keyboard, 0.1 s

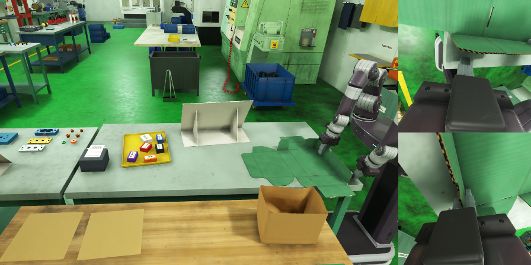R 725 820 1253, -16 98 10, -98 -15 -11, 7. L 804 818 1034, -12 92 37, -8 -38 92, 0. Base. Camera 1695, 1 49 87, 100 -2 0

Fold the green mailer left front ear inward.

R> a2 l2 x7
